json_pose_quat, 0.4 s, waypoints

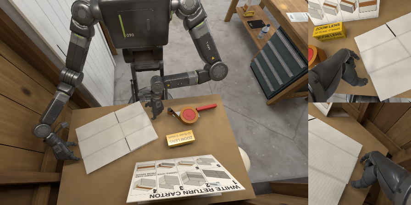R 523 -415 22, -7 16 -98, 92 40 0, 49, tips 15 3 125, 15 91 125, 6 44 74, -10 40 66, -22 39 59. L 316 13 42, -15 -44 -89, -86 -39 34, 48, tips 15 -4 124, 15 -90 125, 6 -44 74, -10 -40 66, -22 -39 60. Base. Camera 677 61 874, -46 -2 -89, 5 100 -4
{"right": {"position": [0.523, -0.415, 0.022], "rotation": [0.074, -0.545, -0.834, -0.049], "gripper": 0.049, "thumb": [0.015, 0.003, 0.125], "index": [0.015, 0.091, 0.125], "middle": [0.006, 0.044, 0.074], "ring": [-0.010, 0.040, 0.066], "little": [-0.022, 0.039, 0.059]}, "left": {"position": [0.316, 0.013, 0.042], "rotation": [0.234, 0.832, -0.501, 0.052], "gripper": 0.048, "thumb": [0.015, -0.004, 0.124], "index": [0.015, -0.090, 0.125], "middle": [0.006, -0.044, 0.074], "ring": [-0.010, -0.040, 0.066], "little": [-0.022, -0.039, 0.060]}, "base": [0.000, 0.000, 0.000]}

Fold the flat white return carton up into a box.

{"right": {"position": [0.522, -0.415, 0.023]}, "left": {"position": [0.316, 0.013, 0.039], "rotation": [0.235, 0.832, -0.501, 0.051], "ring": [-0.010, -0.041, 0.066], "little": [-0.021, -0.039, 0.060]}}
